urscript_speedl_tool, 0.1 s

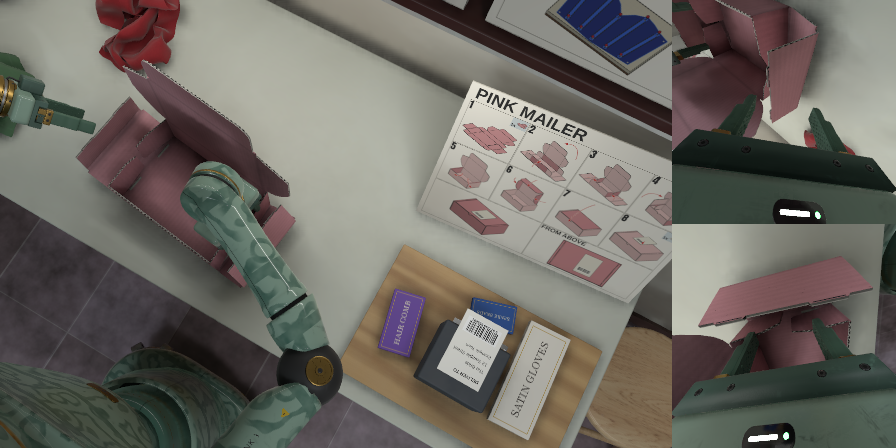R -187 1052 263, 1 100 3, -59 3 -80, 76. L -472 1022 452, 74 68 -2, -55 61 58, 75. Base. Camera 1135, -1 97 24, 100 1 0

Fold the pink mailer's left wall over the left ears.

speedl(in_tool([0.000, 0.000, 0.000, 0.00, 0.00, 0.00]), a=5) # right
rq_move(75) # right
speedl(in_tool([-0.007, 0.103, 0.033, -0.01, -0.23, -0.47]), a=5) # left
rq_move(82) # left
set_base([0.000, 0.000, 0.00])
